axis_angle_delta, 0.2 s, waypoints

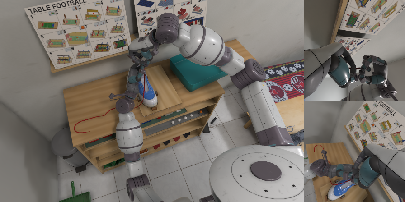R 795 84 1160, 0 0 -100, 77 64 0, 0, tips 24 48 134, 28 66 136, 9 55 93. L 799 63 1146, -20 -53 82, -94 35 0, 0, tips 24 -49 133, 28 -64 136, 9 -56 78. Base. Camera 176 271 1826, 51 -20 -84, -37 -93 0

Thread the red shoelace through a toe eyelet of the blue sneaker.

right thumb: 0.0 0.3 -0.1; index: 0.1 -0.4 -0.2; middle: 0.0 0.0 -0.1
left thumb: 0.2 -1.5 -0.8; index: 0.3 1.5 -1.0; middle: 0.0 0.0 0.0
base: 0.0 0.0 0.0
